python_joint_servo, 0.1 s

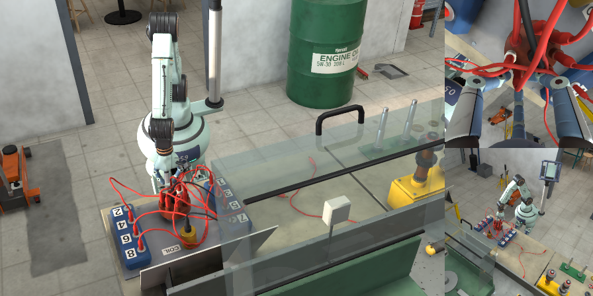R joints 23 14 128 5 31 52, 330 -145 137, 0 -1 -100, 20 -98 1, 32, tips 0 -24 147, 20 12 146, -21 12 147. Torso joints 282. Base. Camera 1617 -423 1280, -74 29 -60, 38 92 -3
arm.servo_j([0.395, 0.244, 2.230, 0.086, 0.544, 0.899])
arm.gripper.move(0.032)
arm.move_thumb(0.000, -0.024, 0.147)
arm.move_index(0.020, 0.012, 0.146)
arm.move_middle(-0.021, 0.012, 0.147)
torso.move(0.282)
base.move(0.000, 0.000, 0.000)

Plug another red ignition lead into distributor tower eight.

arm.servo_j([0.393, 0.258, 2.228, 0.082, 0.536, 0.902])
arm.move_middle(-0.020, 0.011, 0.147)
